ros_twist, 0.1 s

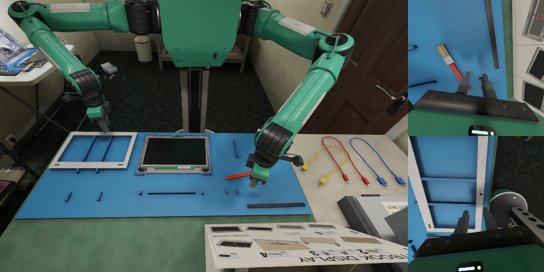R 377 -422 84, 0 2 -100, -99 -11 -1, 34. L 690 133 81, 0 -2 -100, 88 -48 1, 28. Base. Camera 989 -106 640, -68 12 -72, 13 99 5

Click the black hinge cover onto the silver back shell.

right_twist: {linear: {x: -0.030, y: -0.061, z: -0.009}, angular: {x: 0.04, y: -0.07, z: -0.42}}
right_gripper: {position: 0.034}
left_twist: {linear: {x: 0.164, y: 0.136, z: -0.003}, angular: {x: 0.04, y: 0.02, z: 0.94}}
left_gripper: {position: 0.028}
cmd_vel: {linear: {x: 0.000, y: 0.000}, angular: {z: 0.00}}
